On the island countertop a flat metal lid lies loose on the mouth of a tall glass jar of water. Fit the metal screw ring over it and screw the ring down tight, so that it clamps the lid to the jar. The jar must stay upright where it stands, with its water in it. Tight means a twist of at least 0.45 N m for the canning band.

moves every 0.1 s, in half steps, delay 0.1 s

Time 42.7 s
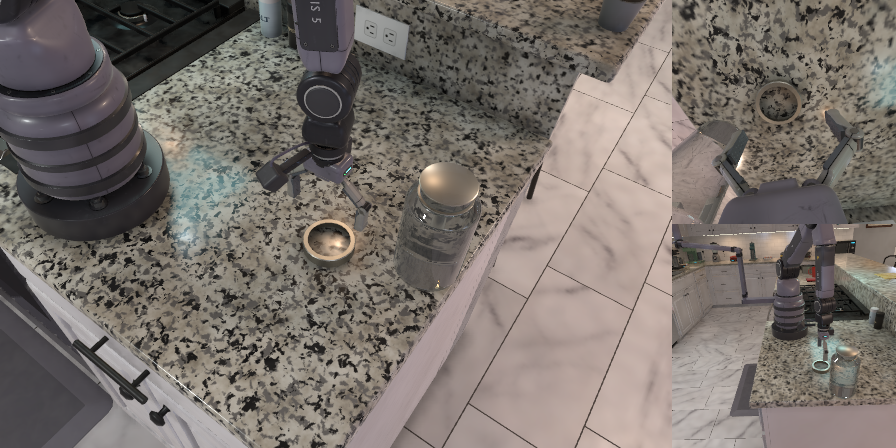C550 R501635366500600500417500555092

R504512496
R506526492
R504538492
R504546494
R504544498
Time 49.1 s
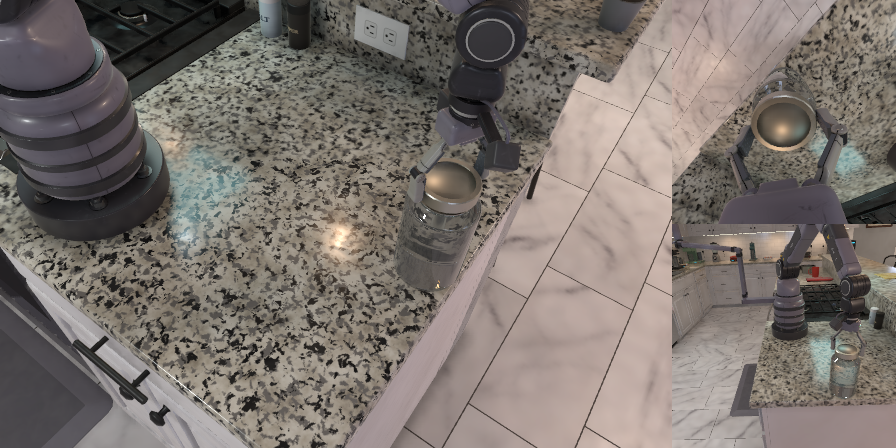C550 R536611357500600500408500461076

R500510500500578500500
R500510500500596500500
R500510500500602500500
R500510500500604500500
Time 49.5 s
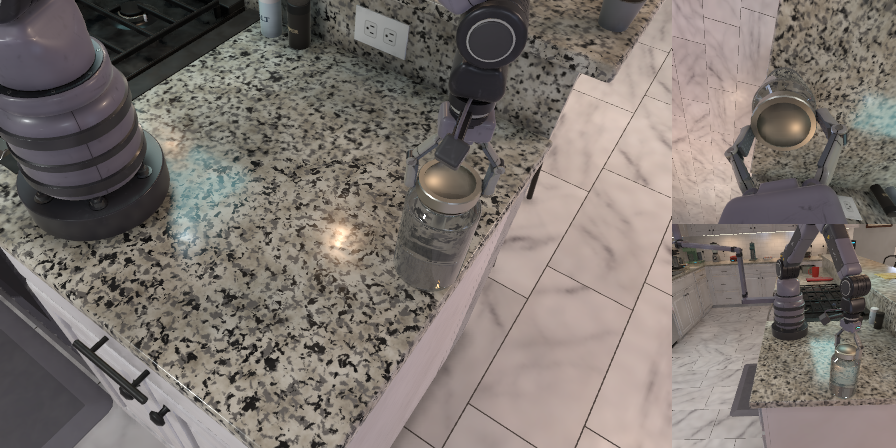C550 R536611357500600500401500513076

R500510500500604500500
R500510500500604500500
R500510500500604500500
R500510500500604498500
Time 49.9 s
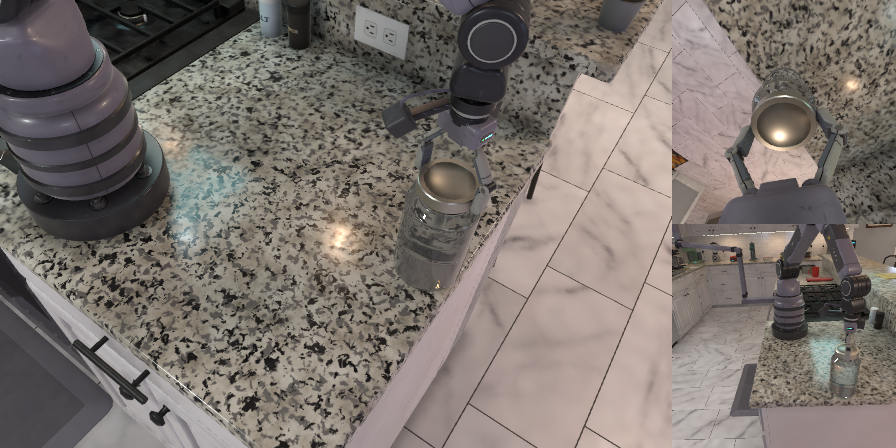C550 R536611357500600500447500585076

R500510500500606498500
R498510500500604500500
R498510500500604500500
R498510500500606500500
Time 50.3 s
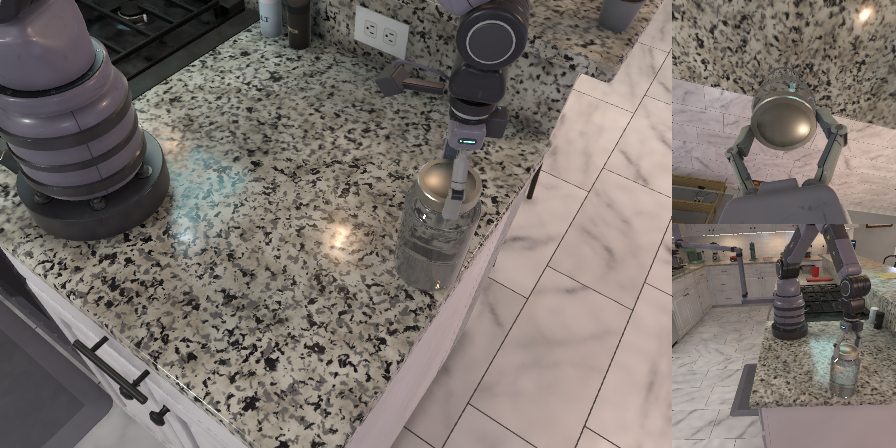C550 R536611357500600500523500597076

R498510502500604500500
R498510502500604500500
R500510502500604500500
R500510502500604500500
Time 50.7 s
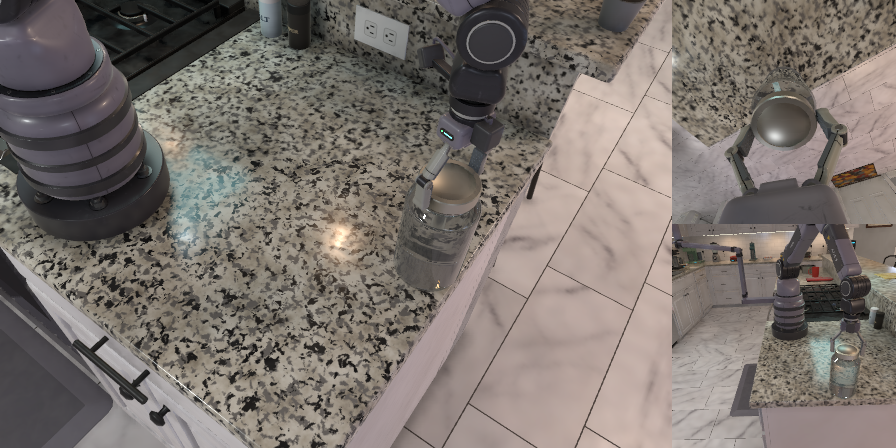C550 R536611357500600500585500553076

R500510502500606498500
R500510502500604498500
R500510502502604498500
R500510502500602498500
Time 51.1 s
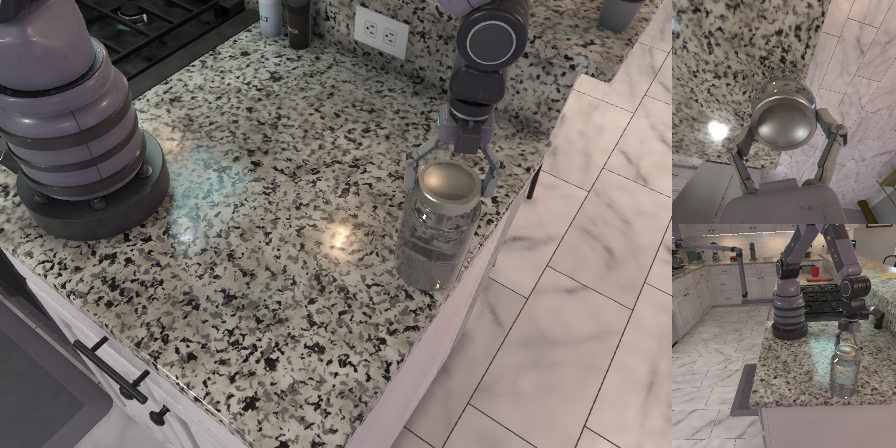C550 R536612357500600500597500476076

R500510502500586498500
R500510502500568498500
R500510502500538500500
R500508502500514500500
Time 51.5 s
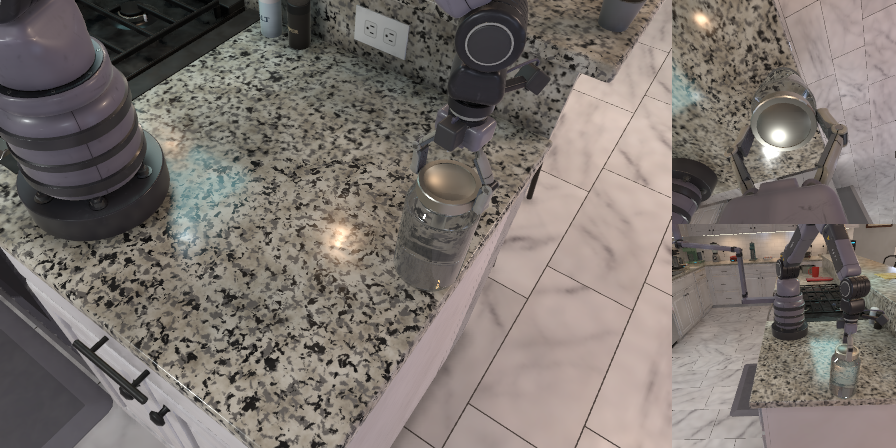C550 R536612357500600500569500427076

R500508500
hold
R500508500500502500510
R500508500500502500506
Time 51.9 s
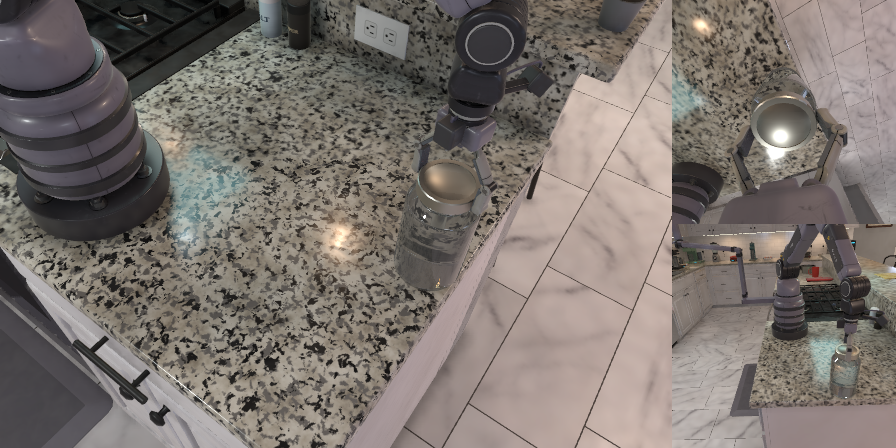C550 R536612357500600500567500426076

hold
hold
R500496500500498500500
R500476500500488500500
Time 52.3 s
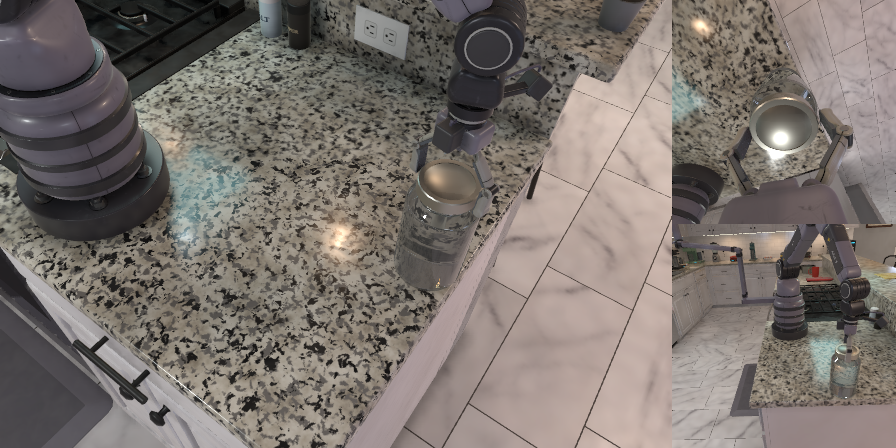C550 R536613357500600500566500425082

R500456500500478500500
R500464500500474500500
R500482500500474500500
R500492500500484500500
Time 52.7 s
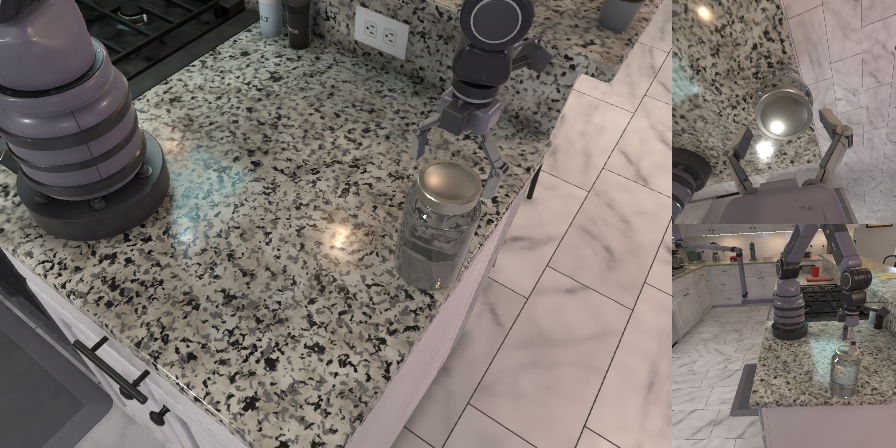C550 R536606357500600500578500437082

hold
hold
R500502500500500500472
hold
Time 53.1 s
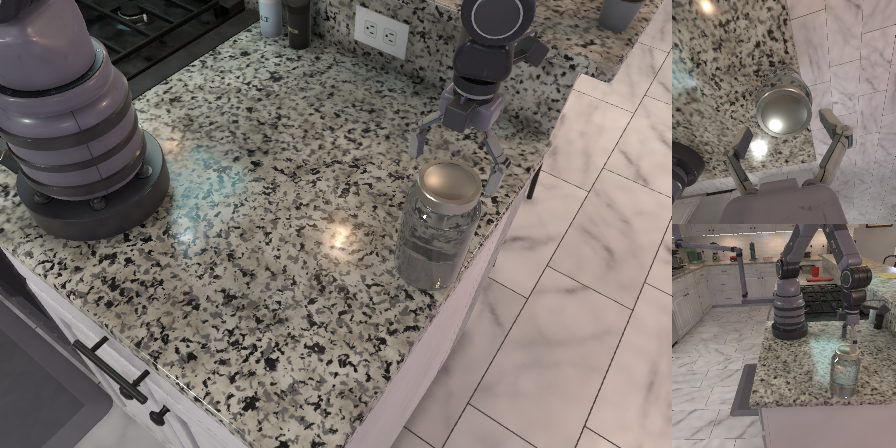C550 R536605357500600500581500441082

R500500500
hold
hold
hold
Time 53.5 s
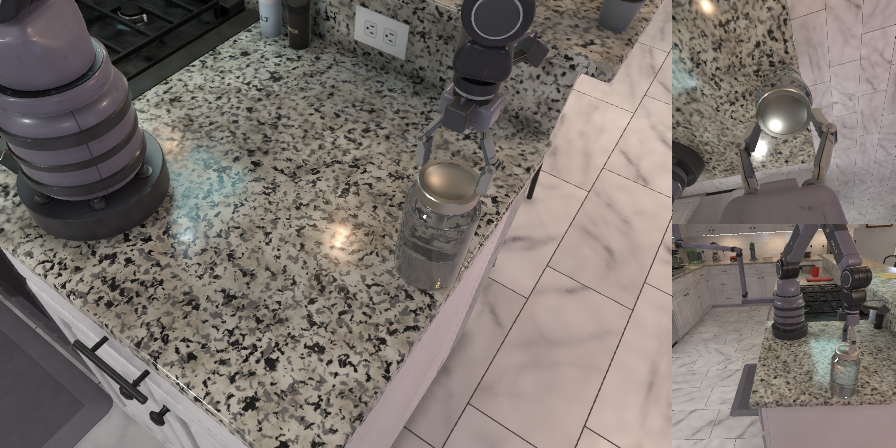C550 R536606357500600500581500441063

R500502500
R500510500
R500518500
R500516500
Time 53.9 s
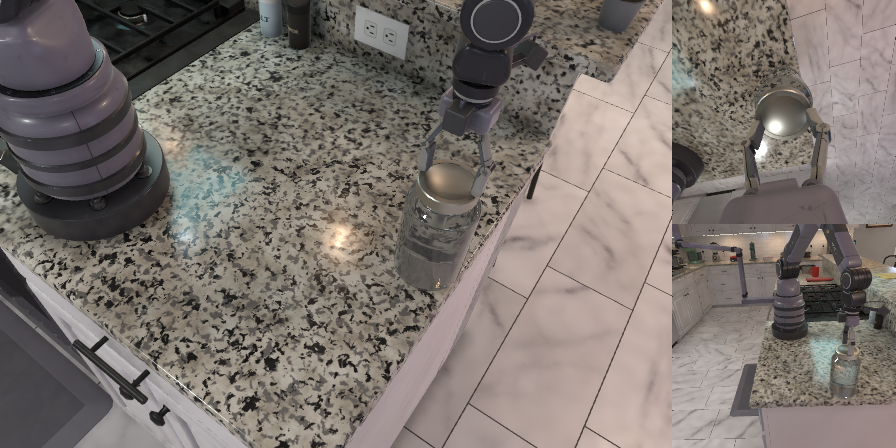C550 R536607357500600500581500441054

R500514500
R500516500
R498516500500500500497
hold
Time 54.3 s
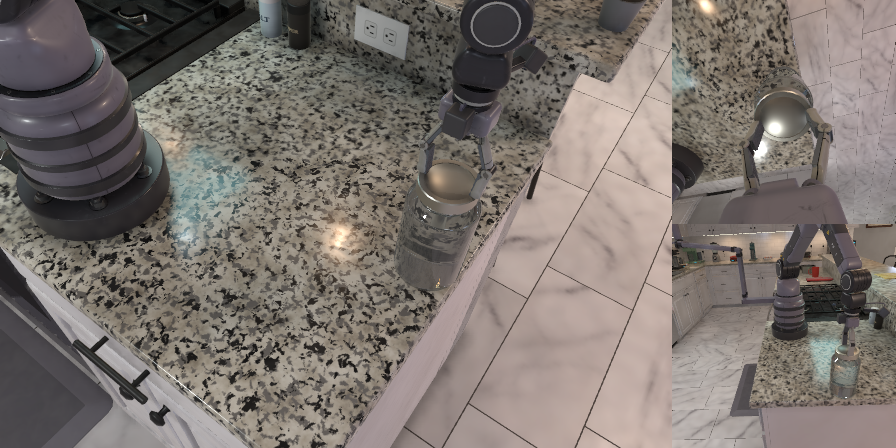C550 R536607357500600500581500441056

hold
hold
hold
R498518500500516500500
R498518500500532500500
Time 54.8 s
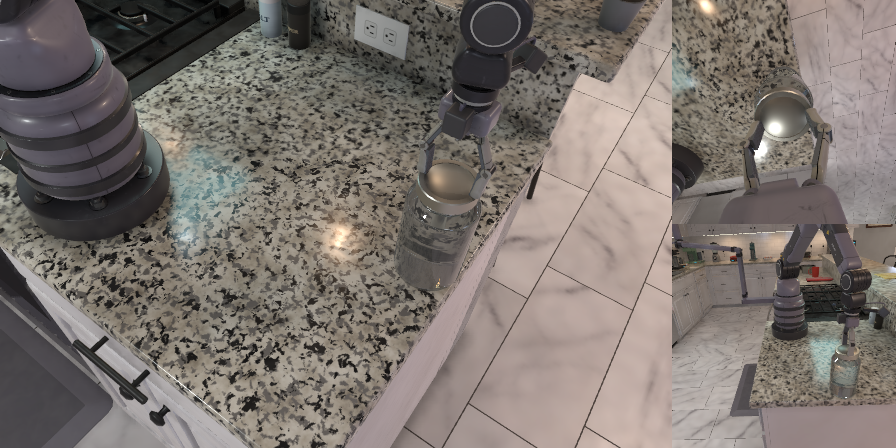C550 R536607357500600500581500441055

R498518500500538500500
R498520500500542500500
R498520500500542500500
R498520500500542500500
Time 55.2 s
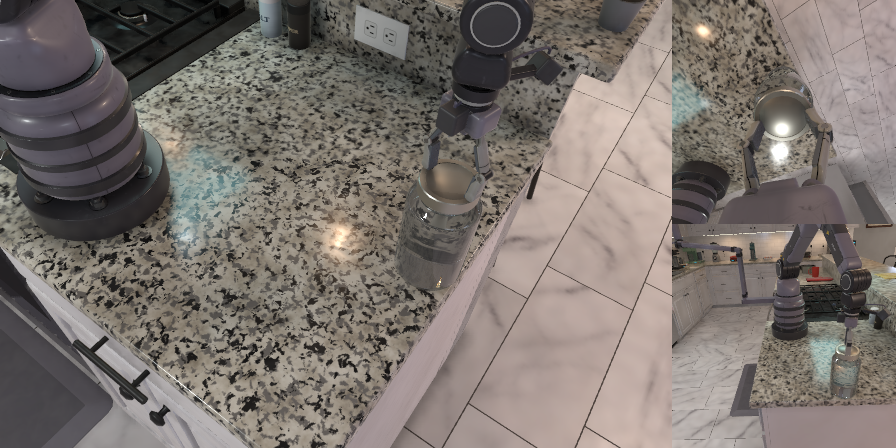C550 R536607357500600500561500420055

R498520500500542500500
R498520500498542502500
R498520500498544502500
R498520500498540500500
